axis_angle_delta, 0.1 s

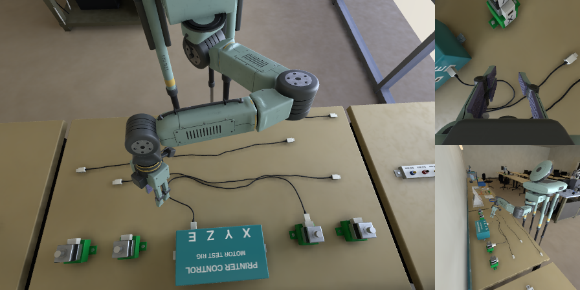R 616 -282 86, 26 -19 -95, -80 -60 -10, 44. Base. Camera 791 -156 711, -39 15 -91, 32 95 1

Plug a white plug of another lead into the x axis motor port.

position: -2.2 -2.2 -0.4; rotation: 0.12 -0.17 -0.98 9.1
